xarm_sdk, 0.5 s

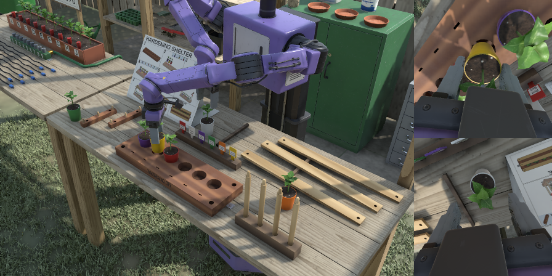R 305 -45 155, 0 0 -100, 1 -100 0, 78. L 554 -24 109, 0 0 -100, -71 -71 0, 56. Base. Camera 1185 1094 1008, -50 -64 -58, -79 61 -1
right.set_servo_cartesian([304.6, -45.0, 155.3, -179.9, 0.1, 0.3])
right.set_gripper_position(704)
left.set_servo_cartesian([554.3, -23.7, 109.3, -179.8, 0.1, -44.9])
left.set_gripper_position(511)
base.move(0.0, 0.0, 0.0)

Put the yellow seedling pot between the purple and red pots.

right.set_servo_cartesian([304.4, -45.3, 155.3, -179.9, 0.1, 0.3])
left.set_servo_cartesian([552.9, -24.7, 88.4, -179.9, 0.1, -44.9])
left.set_gripper_position(487)
